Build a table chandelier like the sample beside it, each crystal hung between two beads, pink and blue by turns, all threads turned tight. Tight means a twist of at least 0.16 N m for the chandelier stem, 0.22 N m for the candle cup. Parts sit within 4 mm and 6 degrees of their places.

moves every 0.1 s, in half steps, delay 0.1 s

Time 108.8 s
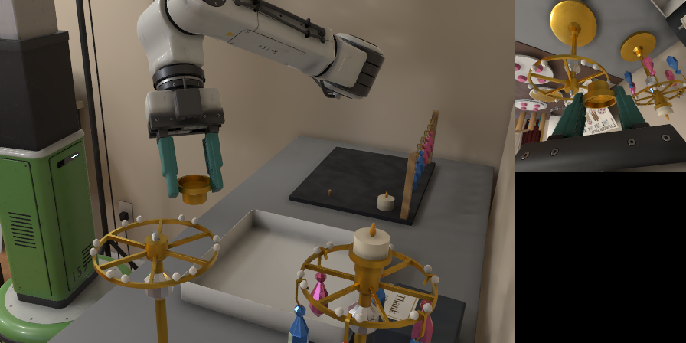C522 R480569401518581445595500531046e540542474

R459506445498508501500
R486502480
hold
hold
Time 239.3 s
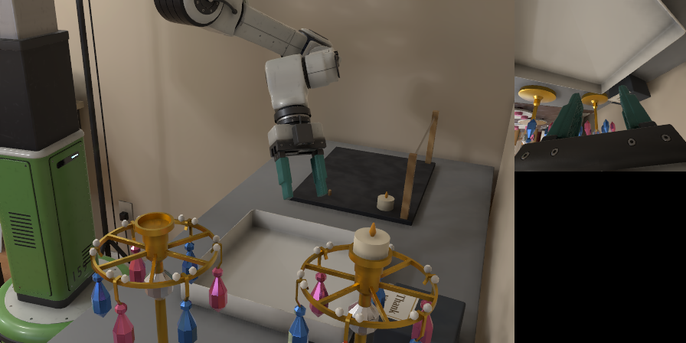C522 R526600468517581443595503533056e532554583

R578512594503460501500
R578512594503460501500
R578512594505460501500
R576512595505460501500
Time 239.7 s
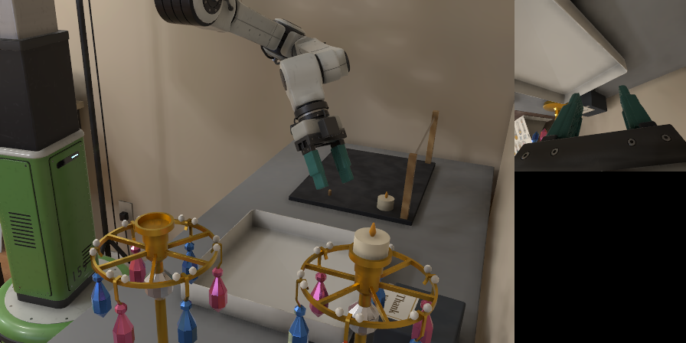C522 R543603488532582452581502559056e516550598

R577510596503460501500e449482536
R577510596503460501500
R576510595503460501500
R575514593503460501500
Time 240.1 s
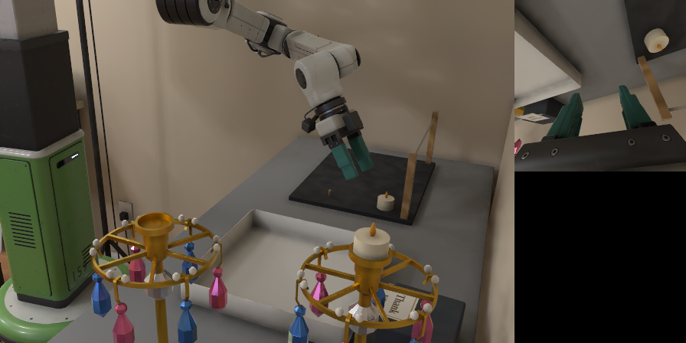C522 R559605508543583465561502579056e506546606

R573522585503460501500
R570536568503460501500
R560562539503462501500e511548475
R548580514501468502500e520560463
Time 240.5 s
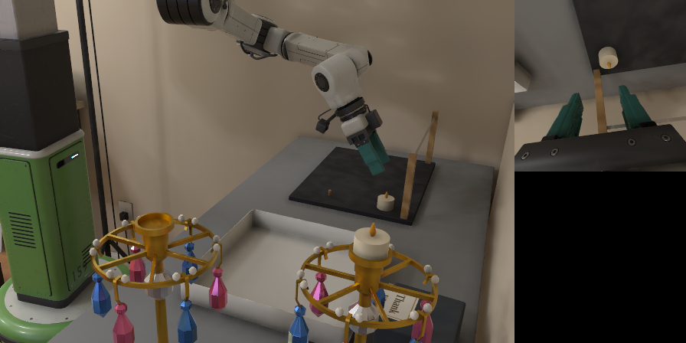C522 R574610526551584481535501594056e501550607

R526560501501482502500
R508524498
hold
hold
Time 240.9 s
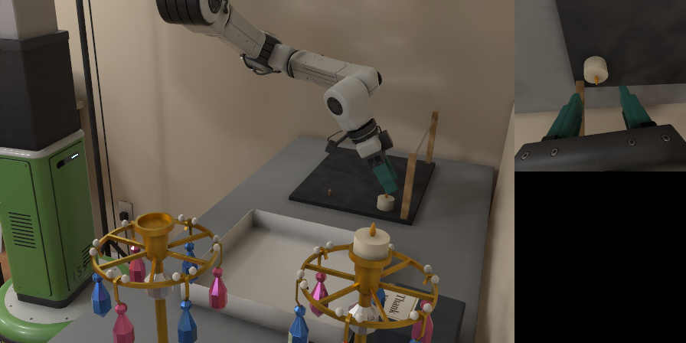C522 R581621528552585489521500598056e504558602

hold
hold
R499498498
hold
R501498497
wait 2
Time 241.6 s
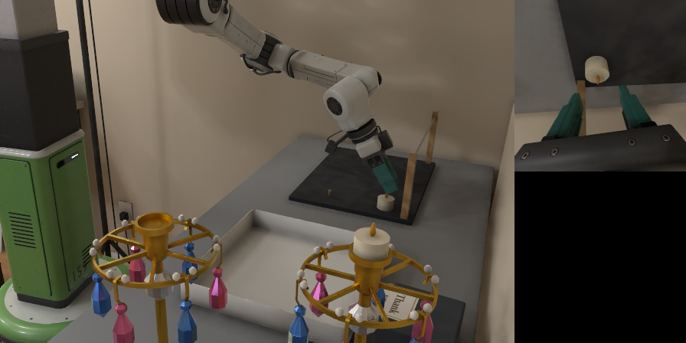C522 R581621527552585489521500598056e504558602

hold
R498512501
R498526501
R498532501501498497500
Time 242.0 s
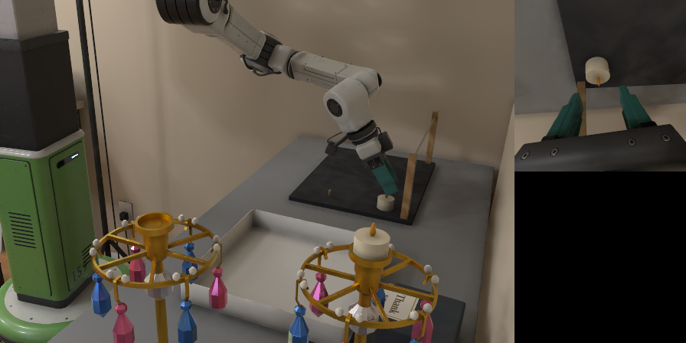C522 R581623527552585489521500598056e504558601

R498532501
R498530501
R499528503
R498518501
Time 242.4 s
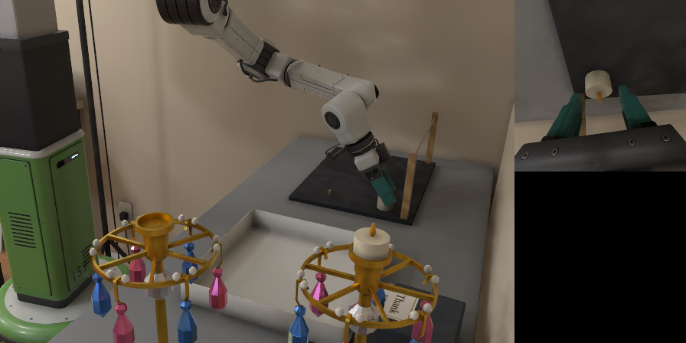C522 R581630527553584489520500598056e502562600

R498506501
hold
hold
R500500500500500500494
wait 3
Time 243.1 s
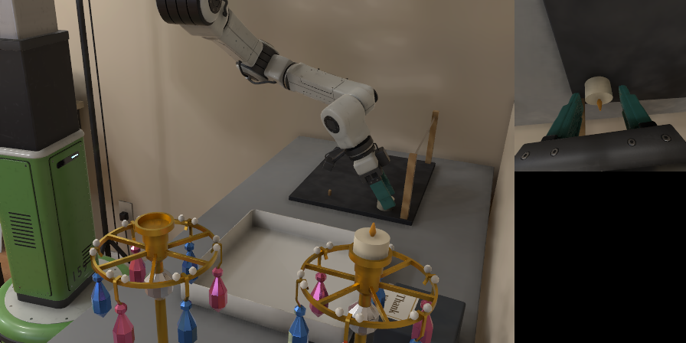C522 R581631528553584489520500598056e501564600

hold
R500498500500500500494
hold
R500498500500500500494
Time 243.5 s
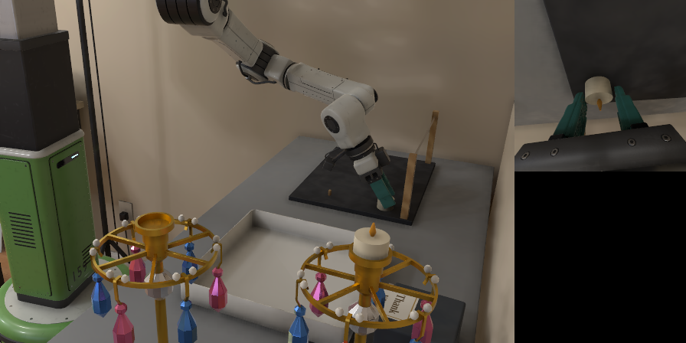C522 R581631528553584489520500598044e501564600

hold
R500500500500500500494
hold
hold
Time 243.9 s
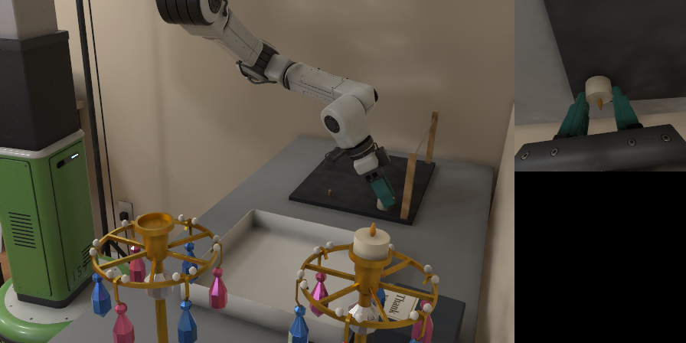C522 R581631528553584489520500598036e502563600

R497492499
R490454499500500500494
R479412496500502500500e504456523
R469402474500508500500e516452519
R462414446500512500500e528466504
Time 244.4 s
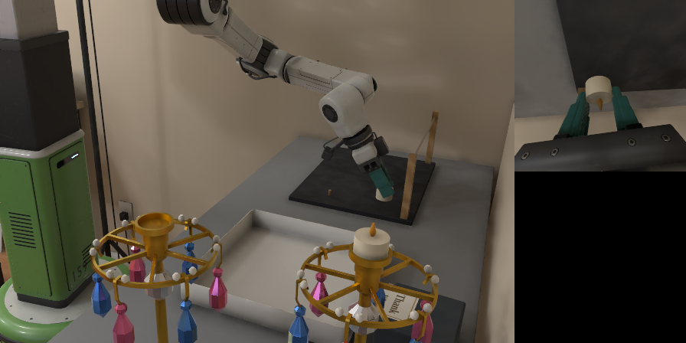C522 R578622527553584489521500598036e502559602

R455434420500516500500e542488485
R452450405500520500500e554500469
R449458398500520500500e564506458
R451460397500520500500e570506450
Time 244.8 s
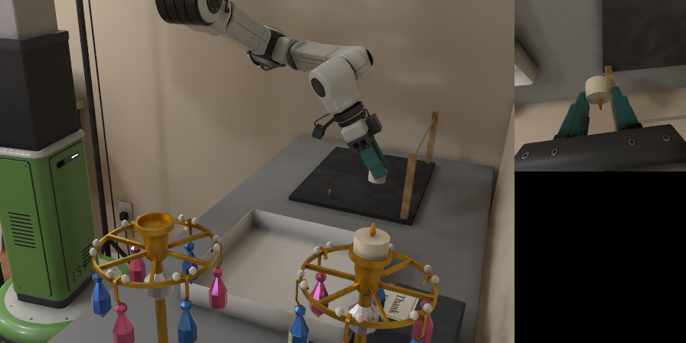C522 R569607512551584483532500595036e510555600

R452460398500520500500e572506442
R450460399500520500500e575506431
R449460400500520500500e575506422
R447460401500522500500e572504414
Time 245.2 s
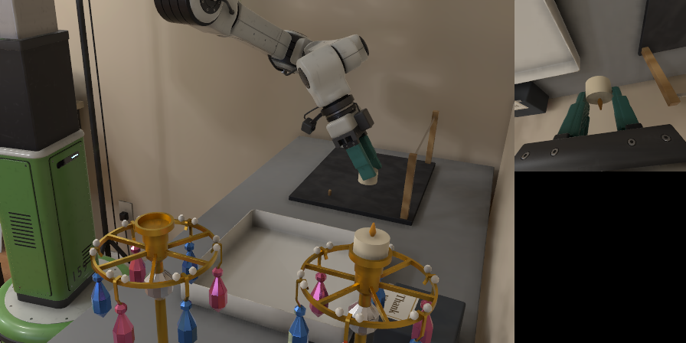C522 R559599491549584476545499589036e525556588

R444460403500522500500e570502406
R437462405500520500500e568500398
R434462407500520500500e563496389
R431460410500522500500e554494385
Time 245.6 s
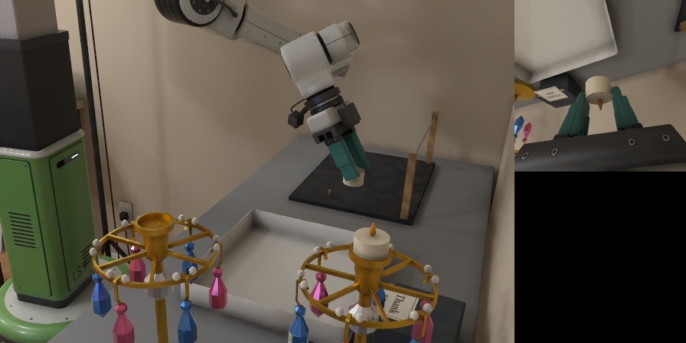C522 R547590470544584469558499581036e540557568

R429460414500522500500e544492381
R427462415497520499500e543470380
R424462417498520501500e543444375
R420462419500520500500e542418369
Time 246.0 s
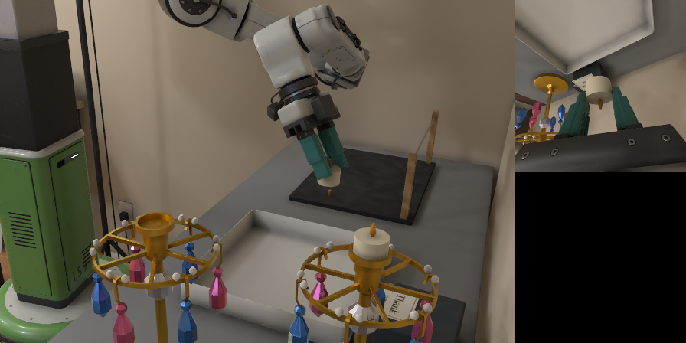C522 R532582452539584463570499572036e551553542

R417462421500520500500e523434369
R416462424500522500500e507438373
R416464424500522500500e495440376
R418462423500520500500e486450381
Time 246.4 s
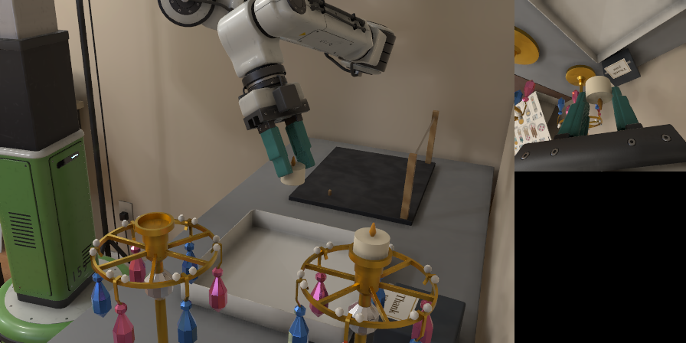C522 R515574435533584457580499560036e556539515

R417462421498520501500e473466386
R418464423498522501500e465474396
R417470421500522500500e457476398
R417480417500520500500e453486404
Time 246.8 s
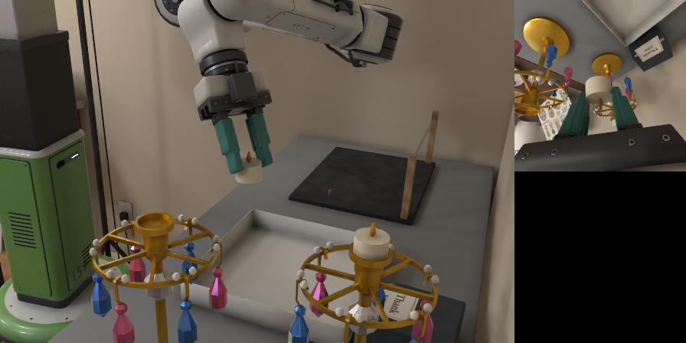C522 R498566419526584453588499548036e551530490

R421492412498520501500e450492414
R424500410498522501500e448494424
R426506409498522501500
R430508416500520500500
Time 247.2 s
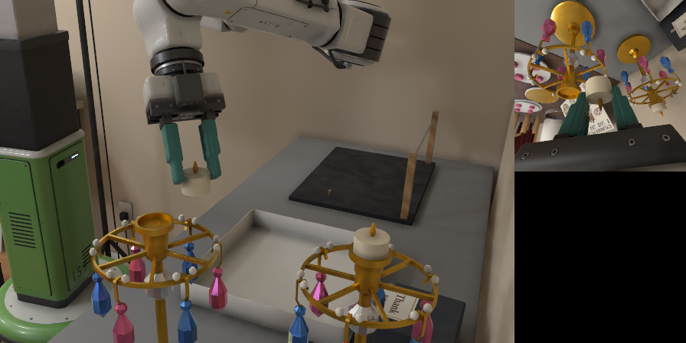C522 R481564400519584450594499534036e541527471

R455506447
R484502481497504499500
hold
R503500501
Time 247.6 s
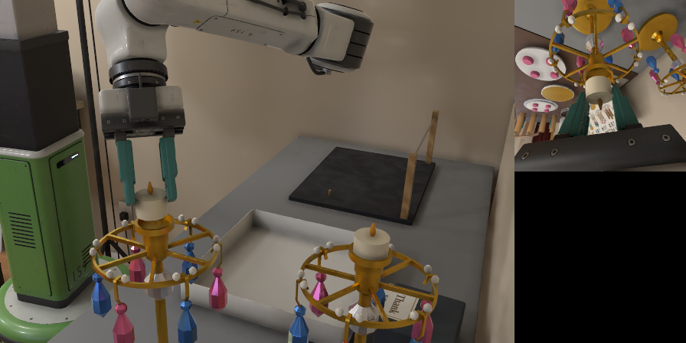C522 R471565388514584448597499525036e533528462

R502502499
R502508499501500502500
R503514501
R503516501
